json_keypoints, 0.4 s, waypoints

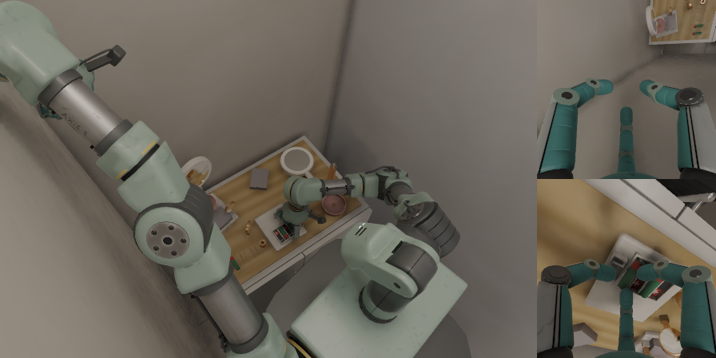R 387 -199 40, 1 3 -100, 17 98 3, 30, tips 0 -22 133, 20 12 134, -20 11 134. L 585 153 771, 40 -20 -89, -89 -30 -34, 40, tips 0 28 147, 24 -14 146, -24 -14 147. Base. Camera 36 236 1265, 38 -35 -86, -69 -72 -2
{"right": {"points": [385.4, -202.5, 160.2, 382.4, -223.5, 39.5, 391.0, -174.7, 41.0], "thumb": [0.0, -22.5, 132.8], "index": [19.6, 11.7, 133.9], "middle": [-20.0, 11.4, 133.9]}, "left": {"points": [536.7, 178.0, 877.9, 558.7, 144.4, 761.0, 611.8, 162.5, 781.0], "thumb": [0.0, 27.6, 146.6], "index": [24.0, -13.9, 146.2], "middle": [-24.1, -14.1, 146.5]}, "base": [0.0, 0.0, 0.000]}

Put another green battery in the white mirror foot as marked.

{"right": {"points": [390.7, -117.6, 160.9, 409.4, -91.0, 42.9, 415.8, -47.5, 63.7], "thumb": [0.0, -21.8, 132.9], "index": [19.6, 11.8, 133.4], "middle": [-19.5, 11.4, 132.9]}, "left": {"points": [535.1, 177.7, 879.2, 557.1, 144.1, 762.2, 610.5, 162.3, 782.3], "index": [24.4, -14.0, 146.3], "middle": [-24.4, -14.1, 146.1]}, "base": [-0.1, -0.1, 0.000]}
